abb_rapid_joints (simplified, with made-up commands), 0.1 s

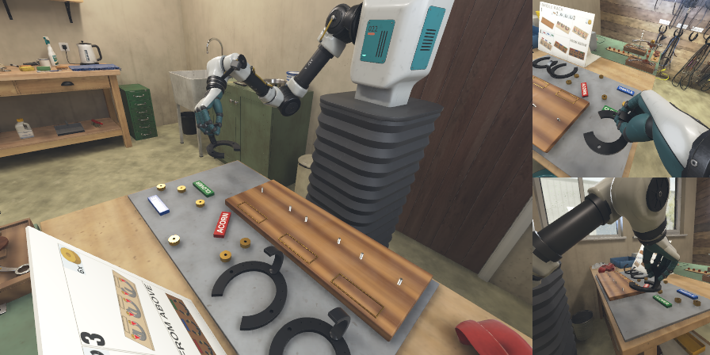R joints 15 26 112 54 -85 14, 483 -220 166, -11 46 -88, 97 23 -1, 0, tips 15 50 120, 21 56 124, 4 45 123, -12 58 121, -29 49 109. Torso joints 442. Base. Camera 811 495 447, -52 -70 -50, -82 57 5
MoveAbsJ [15.3,25.8,111.5,53.8,-85.1,14.0], v10, fine, tool0;
g_MoveTo 0.0;
Set_thumb [15.5,50.5,120.1];
Set_index [21.5,55.7,124.4];
Set_middle [3.9,45.3,122.9];
Set_ring [-12.1,57.7,120.5];
Set_little [-29.1,48.6,108.8];
Set_torso [441.6];
Set_base [0.0,0.0,0.0];

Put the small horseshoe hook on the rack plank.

MoveAbsJ [15.3,25.7,111.9,53.7,-85.3,14.3], v20, fine, tool0;
Set_thumb [22.5,86.5,94.1];
Set_index [18.5,22.7,104.0];
Set_middle [5.8,34.0,116.4];
Set_ring [-12.1,52.7,118.5];
Set_little [-21.6,48.7,108.1];
Set_base [-1.9,2.9,0.3];
